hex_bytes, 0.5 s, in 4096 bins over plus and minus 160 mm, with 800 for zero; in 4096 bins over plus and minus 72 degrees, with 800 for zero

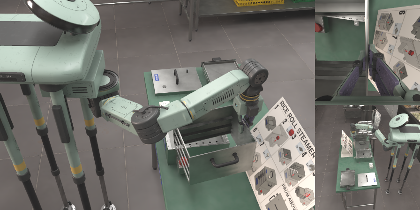R 297 884 889, 2 100 1, 97 -2 24, 4. Base. Camera 1125, -1 65 76, 100 1 0

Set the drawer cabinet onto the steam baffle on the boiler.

DF97EE7EA7FC7FF890FFC800800800
